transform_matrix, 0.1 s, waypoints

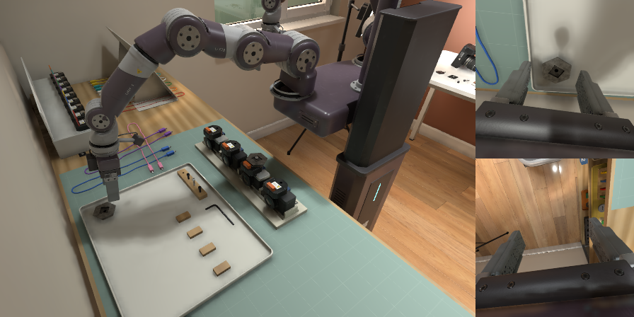R 347 45 221, 0 0 -100, 0 100 0, 94. L 162 742 77, 0 15 -99, -100 9 2, 67. Base. Camera -533 795 657, 65 -45 -62, -57 -82 0
right matrix: -1.000 0.000 -0.001 0.347 0.000 1.000 -0.001 0.045 0.001 -0.001 -1.000 0.221; gripper: 0.094
left matrix: -0.094 -0.996 -0.002 0.162 -0.985 0.093 0.147 0.742 -0.146 0.016 -0.989 0.077; gripper: 0.067
base: 0.000 0.000 0.000

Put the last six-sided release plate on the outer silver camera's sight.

right matrix: -1.000 0.000 -0.001 0.348 0.000 1.000 -0.001 0.044 0.001 -0.001 -1.000 0.220
left matrix: 0.011 -1.000 -0.003 0.157 -0.988 -0.012 0.157 0.771 -0.157 0.001 -0.988 0.062
base: 0.000 0.000 0.001
